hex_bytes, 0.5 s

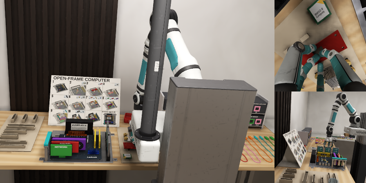R 71 764 1370, 0 100 0, -14 0 99, 52, tips 0 -29 148, 8 -3 147, 21 30 148, -21 30 148, -8 -2 147. Base. Camera 805, 3 33 94, 100 -9 0

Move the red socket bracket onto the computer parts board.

7FE802899800800800C38800800800800800800800800800800800800800800800800800800
